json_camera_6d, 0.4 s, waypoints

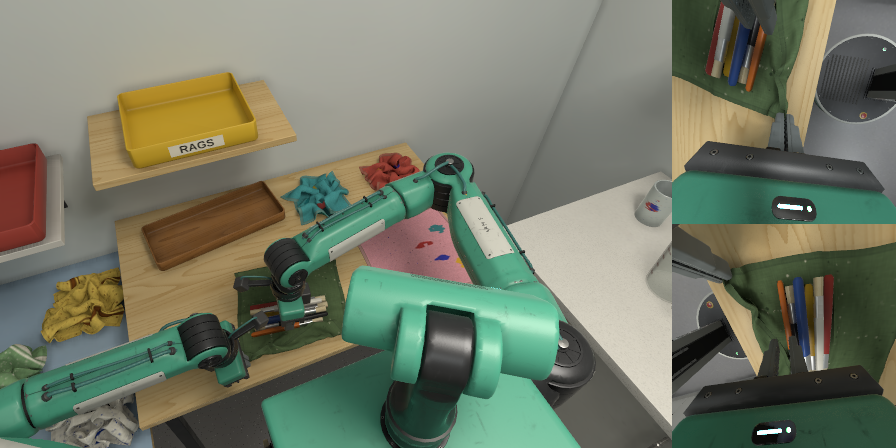R -106 213 978, -7 68 73, -26 -72 65, 15. L -194 290 930, 15 45 88, 38 80 -47, 2. Base. Camera 921, 1 -67 -74
{"right": {"position": [-0.106, 0.213, 0.978], "rotation": [-0.964, 0.139, -0.228, -0.256, -0.720, 0.645], "gripper": 0.015}, "left": {"position": [-0.194, 0.290, 0.930], "rotation": [0.913, -0.404, 0.053, 0.380, 0.796, -0.472], "gripper": 0.002}, "base": [0.000, 0.000, 0.000]}

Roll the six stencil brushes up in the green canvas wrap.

{"right": {"position": [-0.109, 0.217, 0.981], "rotation": [-0.966, 0.138, -0.218, -0.249, -0.720, 0.648], "gripper": 0.015}, "left": {"position": [-0.194, 0.290, 0.930], "rotation": [0.913, -0.404, 0.053, 0.380, 0.796, -0.472], "gripper": 0.003}, "base": [0.000, 0.000, 0.000]}
